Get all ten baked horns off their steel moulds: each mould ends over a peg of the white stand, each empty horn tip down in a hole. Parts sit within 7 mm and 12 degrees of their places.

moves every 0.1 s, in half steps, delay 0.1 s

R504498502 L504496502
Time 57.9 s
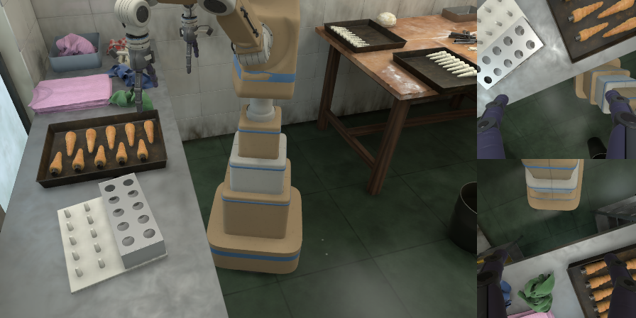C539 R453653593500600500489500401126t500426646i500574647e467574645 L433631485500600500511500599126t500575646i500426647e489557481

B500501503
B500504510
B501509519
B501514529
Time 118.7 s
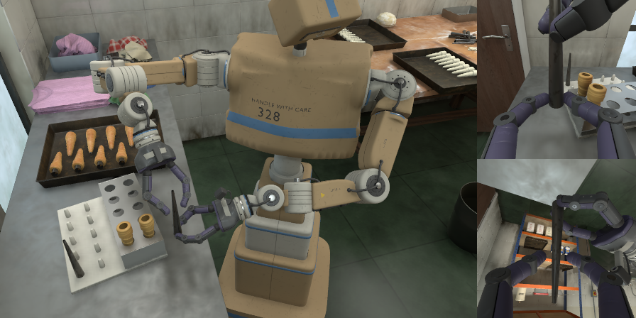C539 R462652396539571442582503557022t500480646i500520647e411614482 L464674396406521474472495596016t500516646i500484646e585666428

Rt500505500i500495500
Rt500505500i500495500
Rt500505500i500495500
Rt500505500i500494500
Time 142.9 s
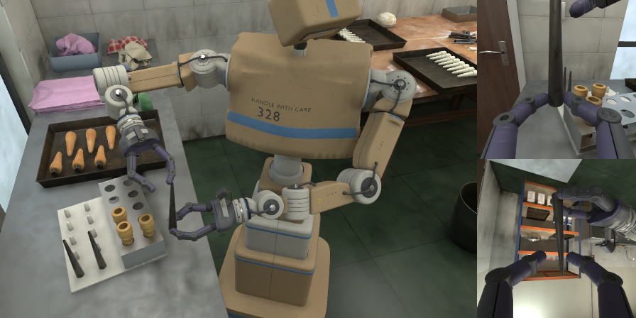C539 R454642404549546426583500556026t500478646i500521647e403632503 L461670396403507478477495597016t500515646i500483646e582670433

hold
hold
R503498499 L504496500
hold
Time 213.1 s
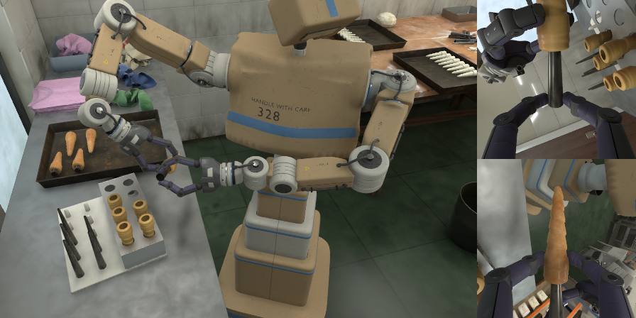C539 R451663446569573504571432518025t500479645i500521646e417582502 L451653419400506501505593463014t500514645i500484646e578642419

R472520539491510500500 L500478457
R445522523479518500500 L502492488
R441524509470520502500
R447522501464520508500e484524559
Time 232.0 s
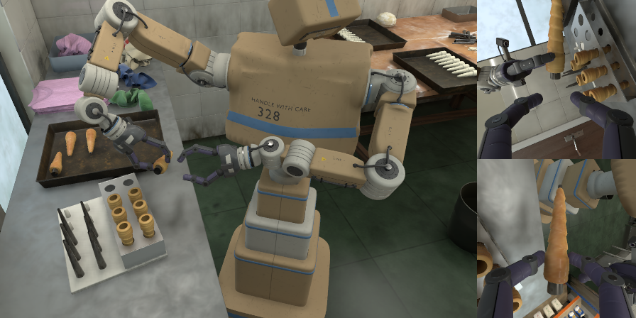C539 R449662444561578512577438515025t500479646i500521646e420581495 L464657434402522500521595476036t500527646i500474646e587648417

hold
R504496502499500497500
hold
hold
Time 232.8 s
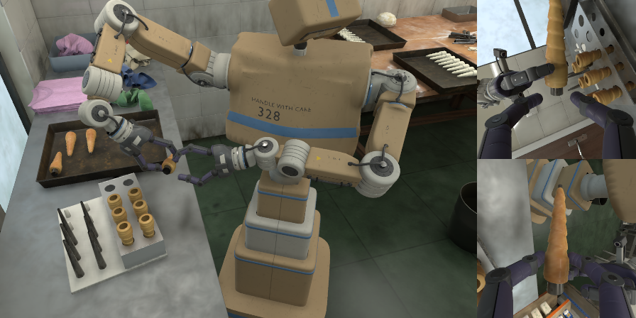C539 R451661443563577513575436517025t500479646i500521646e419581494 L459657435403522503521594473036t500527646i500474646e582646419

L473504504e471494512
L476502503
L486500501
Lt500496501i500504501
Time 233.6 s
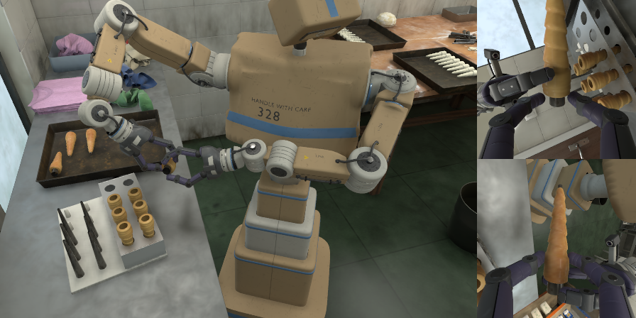C539 R451661443563577513575436517025t500479646i500521646e419581494 L453658435403522503521594473027t500522646i500478647e577646421

Lt500495500i500505500
Lt500494500i500505500
Lt500494500i500506500
Lt500497499i500504499
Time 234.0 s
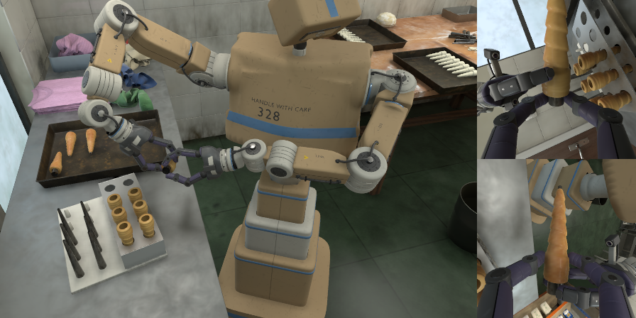C539 R451661443563577513575436517025t500479646i500521646e419581494 L453658435403522503521594473017t500516647i500483647e577646421

Lt500493496i500511495
Lt500489494i500518491
Li500516493
L502496501t500493498i500509497
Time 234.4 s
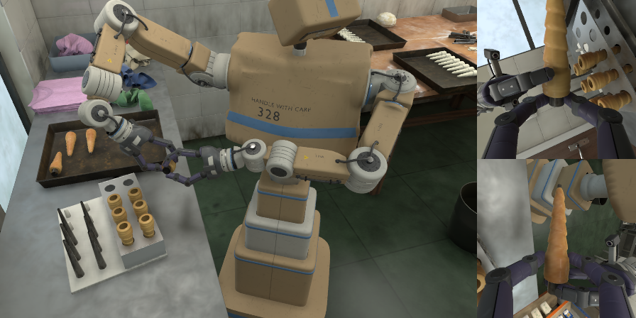C539 R451661443563577513575436517025t500479646i500521646e419581494 L453658435403522503521594473015t500516646i500485646e577646421

R503500511 L503494490
R505502521 L503490474
R504506534 L502482454t500493497
R503508545 L502476437
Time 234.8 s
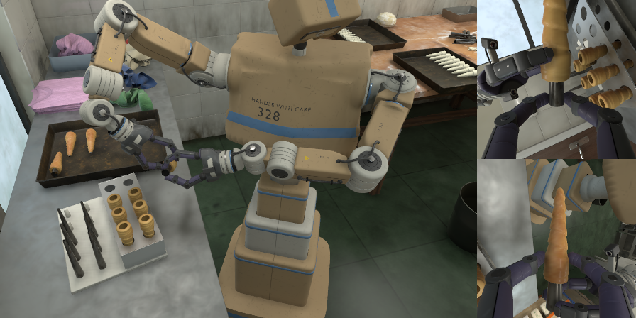C539 R451662447563577513575436517025t500479646i500521646e418581497 L453657429403522503521594473016t500516646i500484646e578644420

R504510552 L501476426
R498512554500500500500 L501476426
R468508542493510496500 L504484454
R436504527484520491500 L504490484
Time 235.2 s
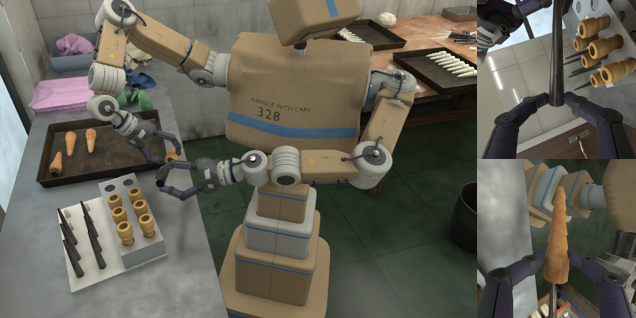C539 R448665457564576508575435516025t500479646i500521646e415582508 L453653415403522503521594473016t500516646i500484646e577639419

R424502518476520489500
R427502513471516491500
R432500509464512495500
R435498504462510498500
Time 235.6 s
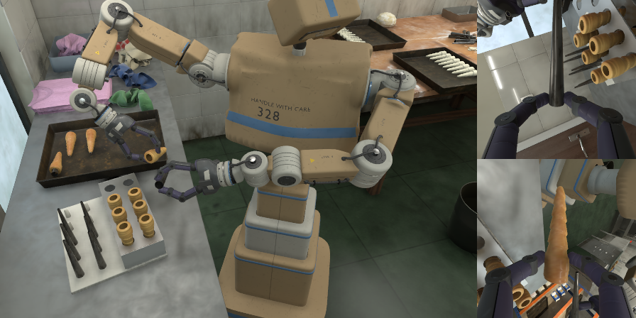C539 R432666459569570484572434521025t500479646i500521646e410590523 L452653414403522503521594473016t500516646i500484646e578639419

R440498502461510502500
R446498498460508503500
R453498495460506506500
R455498492460506511500
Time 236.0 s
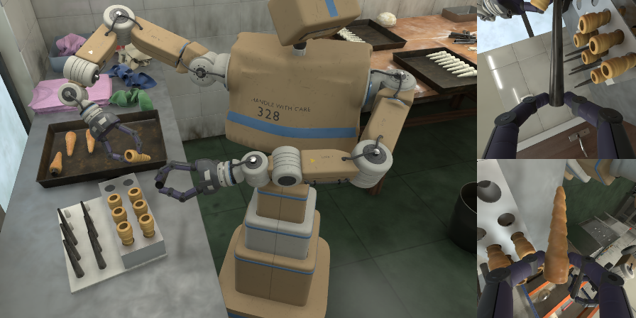C539 R419666458567562459574443536025t500479646i500521646e409598534 L453653415403522503521594473016t500516646i500484646e578639419

R460496490458506514500
R466496487460506515500
R471498482459508517500
R475498480457508520500
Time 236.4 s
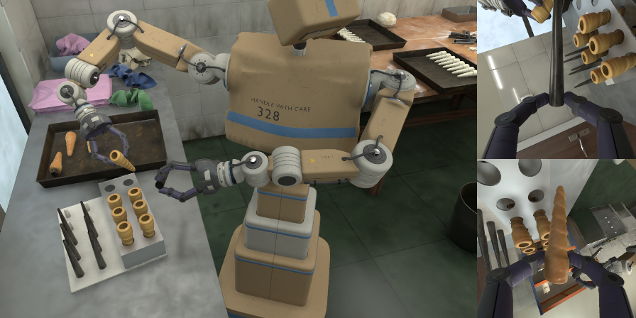C539 R410666454558553438581465546025t500479646i500521646e409604541 L453653414403522503521594473016t500516646i500484646e578639419

R481500476459508521500
R485502474460510519500
R486512472462510520500
R487520473468510517500
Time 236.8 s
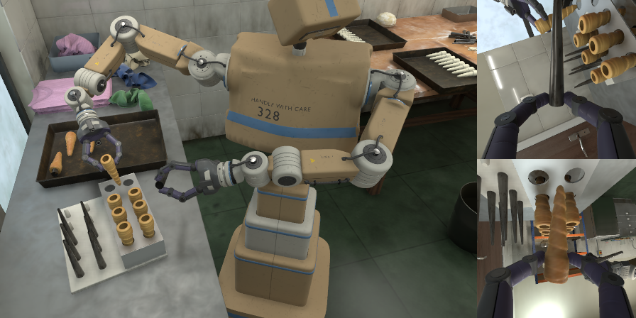C539 R406667447547540421588492548025t500479646i500521646e409610545 L453653414403522503521594473016t500516646i500484646e578639419

R493514483481508510500
hold
hold
hold
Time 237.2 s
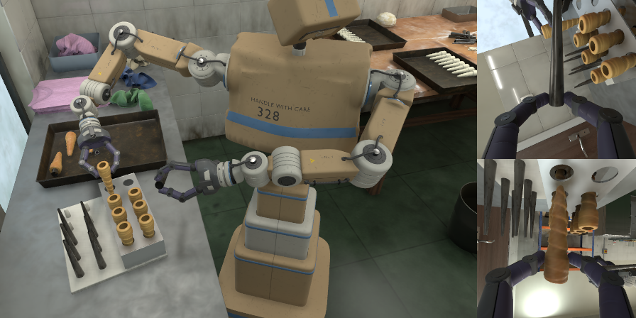C539 R404669445542535416589500545025t500479646i500521646e408612544 L453653414403522503521594473016t500516646i500484646e578639419

hold
hold
L503498504
hold
L503496504
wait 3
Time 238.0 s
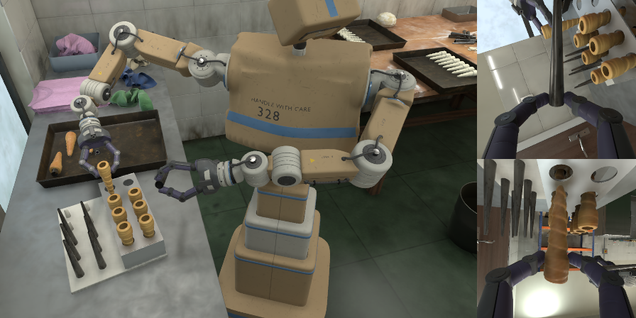C539 R404669445542535416589500545025t500479646i500521646e408612544 L452653415403522503521594473016t500516646i500484646e577639419

R504510502497500501500 L503504506524494506500e500516504
R504524502496500500500 L504510514550488509500
R504538502 L503514515558488511500
R501546503 L504518518560488512500
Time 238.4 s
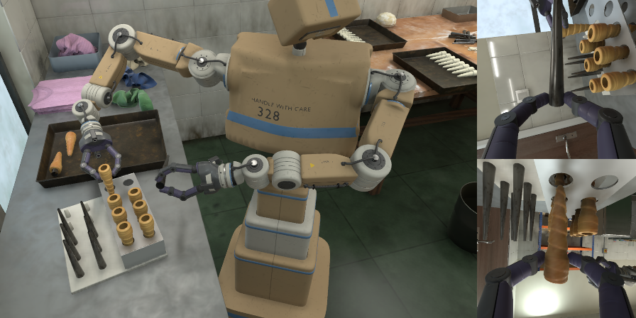C539 R404674445542533416589501545025t500479646i500521646e407615542 L452655417401517502517599503016t500516646i500484646e578646420

R504552502 L503518520561490512500
R504556502 L505518521562492511500
R502546501 L505520521560494512500
R504532502i500495499 L503522520560496512500
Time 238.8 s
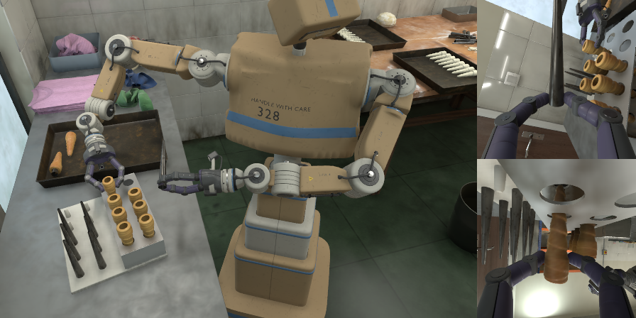C539 R404686445542533416589501545025t500479646i500521646e405621537 L453660421400508501507587548016t500516646i500484646e579660427

R504514502t500502500i500498500 L504518518555496511500
Rt500499500i500501500 L504518518552498510500
Rt500496500i500503500 L504516518549500510500
Rt500495500i500505500 L502516517547500509500e495526527
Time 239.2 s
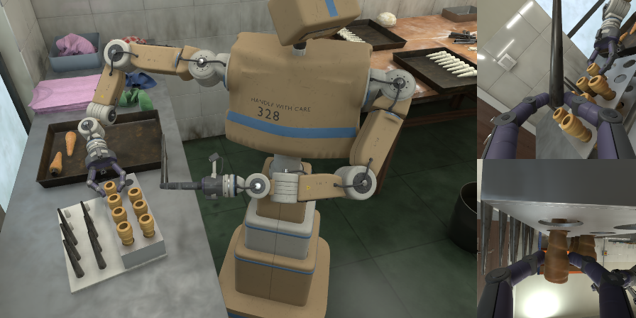C539 R404689445542533416589501545029t500477646i500523646e405623536 L453664424400500501501562579016t500516646i500484646e579670435

Rt500490500i500509500 L502514517545500508500e498516517
R501490503t500492500i500507500 L503514515544502507500e499510511
R498462512499504497500t500495500 L504514514541502508500e500506509
R496440520498506495500 L504514514536502508500e499504506
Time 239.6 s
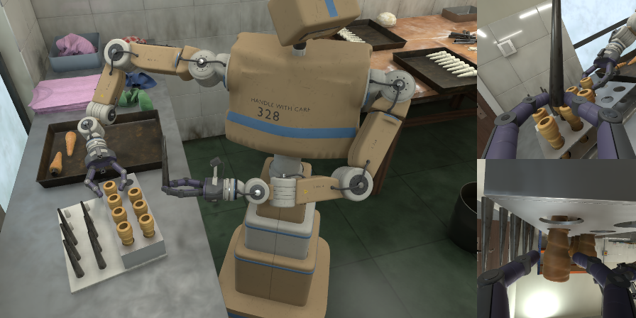C539 R404686446541533415590500544046t500468646i500531646e405621538 L453668427400494501499532595016t500516646i500484646e579673438

R498454517 L505504512522502505500e499496497
Le497488489
R504484502t500501500i500499500 L502498501504500500500e497486489
R509442505498500492500t500501500i500500501 L502506505517502502500e496500503
